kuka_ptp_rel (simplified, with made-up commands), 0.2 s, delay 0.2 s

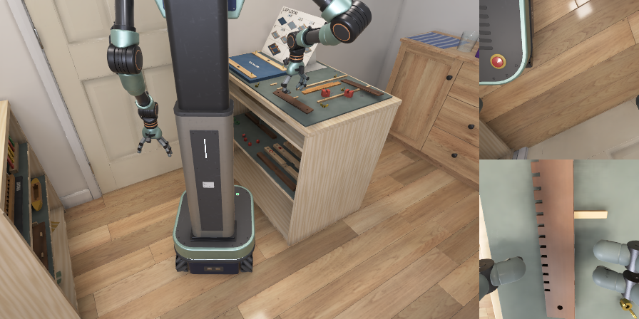R joints -46 48 123 30 -69 84, 212 -380 870, 4 -5 -100, 55 -83 6, 50, tips 0 -34 131, 12 33 132, -12 33 132. L joints -32 4 66 0 -35 -89, 79 284 609, 0 6 -100, 3 100 6, 126, tips 0 75 145, 12 -74 147, -12 -74 147. Torso joints 858. Base. Camera -1068 -132 1480, 78 0 -62, 0 -100 0

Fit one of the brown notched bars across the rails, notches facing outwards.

R: PTP_REL {A1 1.99, A2 -5.84, A3 -4.00, A4 -3.10, A5 0.53, A6 -4.75}
R: GRIP(50.2)
L: PTP_REL {A1 0.06, A2 0.03, A3 -0.09, A4 0.08, A5 0.02, A6 -0.06}
